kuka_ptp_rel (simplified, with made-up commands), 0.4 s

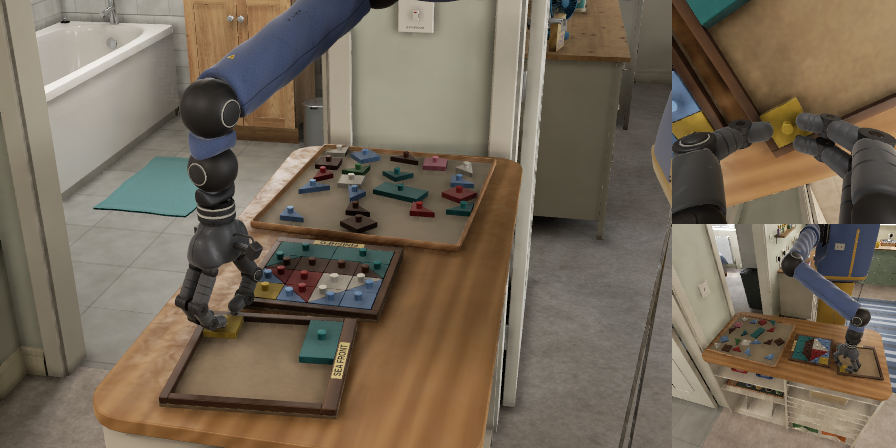R joints 87 11 -110 75 -70 2 95, 833 14 29, 0 0 -100, 50 86 0, 25, tips 0 -25 160, 15 23 160, -15 23 160. Torso joints 831. Base. Camera 439 1244 777, 15 -90 -42, -99 -16 -2

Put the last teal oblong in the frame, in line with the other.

PTP_REL {A1 1.87, A2 4.18, A3 0.20, A4 5.74, A5 -0.62, A6 -0.25, A7 1.17}
GRIP(22.7)
SET_thumb({thumb_x 0.0, thumb_y 1.5, thumb_z -1.1})
SET_index({index_x 0.0, index_y -1.8, index_z -0.3})
SET_middle({middle_x 0.0, middle_y -1.6, middle_z -0.3})
SET_torso({t1 1.6})
